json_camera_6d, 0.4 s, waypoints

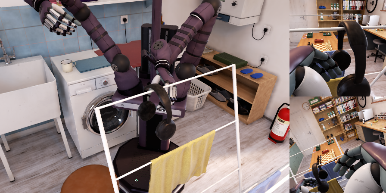R -266 -274 843, 85 47 24, 0 45 -89, 57, tips 15 6 140, 21 78 140, 4 78 140, -13 79 136, -27 82 121. L 32 27 853, -42 91 -2, -59 -26 76, 61, tips 15 -4 139, 21 -80 141, 4 -80 140, -13 -80 136, -27 -83 121. Camera 1667, 1 -84 -54
{"right": {"position": [-0.266, -0.274, 0.843], "rotation": [0.528, -0.758, -0.383, -0.001, 0.450, -0.893], "gripper": 0.057, "thumb": [0.015, 0.006, 0.140], "index": [0.021, 0.078, 0.140], "middle": [0.004, 0.078, 0.140], "ring": [-0.013, 0.079, 0.136], "little": [-0.027, 0.082, 0.121]}, "left": {"position": [0.032, 0.027, 0.853], "rotation": [-0.689, -0.327, -0.647, -0.593, -0.258, 0.763], "gripper": 0.061, "thumb": [0.015, -0.004, 0.139], "index": [0.021, -0.080, 0.141], "middle": [0.004, -0.080, 0.140], "ring": [-0.013, -0.080, 0.136], "little": [-0.027, -0.083, 0.121]}}

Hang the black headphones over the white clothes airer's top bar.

{"right": {"position": [-0.266, -0.274, 0.844], "rotation": [0.530, -0.759, -0.379, -0.003, 0.445, -0.895], "gripper": 0.058, "thumb": [0.015, 0.006, 0.140], "index": [0.021, 0.078, 0.140], "middle": [0.004, 0.078, 0.140], "ring": [-0.012, 0.078, 0.136], "little": [-0.027, 0.082, 0.121]}, "left": {"position": [0.037, -0.087, 0.881], "rotation": [-0.690, -0.327, -0.646, -0.593, -0.258, 0.763], "gripper": 0.061, "thumb": [0.015, -0.004, 0.139], "index": [0.021, -0.080, 0.141], "middle": [0.004, -0.080, 0.140], "ring": [-0.012, -0.080, 0.135], "little": [-0.027, -0.083, 0.120]}}
